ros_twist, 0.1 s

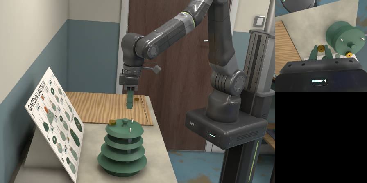R 567 -23 1017, -1 -1 -100, 58 81 -1, 23. Base. Camera 1223 917 1478, -56 -76 -34, -82 56 9

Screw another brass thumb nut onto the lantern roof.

twist: {linear: {x: 0.068, y: 0.164, z: 0.031}, angular: {x: -0.05, y: -0.04, z: 1.34}}
gripper: {position: 0.014}
cmd_vel: {linear: {x: 0.000, y: 0.000}, angular: {z: 0.00}}
